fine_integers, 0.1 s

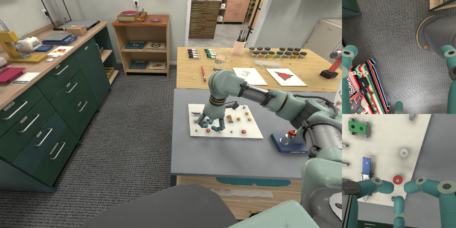R 458 -329 49, 0 0 -100, -78 62 0, 19, tips 0 -18 133, 15 8 133, -15 9 133. L 336 444 397, 0 0 -100, 0 -100 0, 142, tips 0 82 147, 71 -41 147, -71 -41 147. Base. Head -18 45. Camera 103 -24 566, 67 -22 -71, -31 -95 0
45756,-32862,4928,13640,-28255,54,1929,0,-1763,13298,1547,846,13276,-1507,922,13315,33645,44429,39707,31405,16,-31,14210,0,8201,14657,7110,-4103,14653,-7108,-4107,14653,0,0,0,-3155,7861

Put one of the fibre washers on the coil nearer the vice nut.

45833,-32609,3508,13658,-28301,56,1954,0,-1779,13303,1611,891,13279,-1513,935,13309,33598,44410,39719,31407,17,-10,14210,0,8201,14657,7110,-4103,14653,-7108,-4107,14652,12,8,4,-3137,7856
